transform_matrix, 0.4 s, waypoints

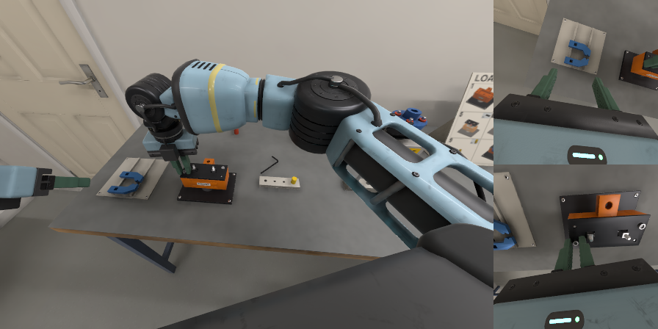R 536 81 95, -1 0 -100, -15 -99 0, 14. L 497 313 158, 57 -15 -81, -26 -97 -1, 66. Base. Head -14 47. Camera 192 -19 447, 66 -16 -73, -24 -97 0
right matrix: 0.988 -0.153 -0.005 0.536 -0.153 -0.988 0.003 0.081 -0.006 -0.002 -1.000 0.095; gripper: 0.014
left matrix: 0.779 -0.258 0.571 0.497 -0.212 -0.966 -0.148 0.313 0.590 -0.006 -0.808 0.158; gripper: 0.066
base: 0.000 0.000 0.000
head: -0.240 0.820

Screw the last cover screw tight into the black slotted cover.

right matrix: 0.759 0.651 -0.009 0.537 0.651 -0.759 0.004 0.081 -0.004 -0.009 -1.000 0.094
head: -0.239 0.819
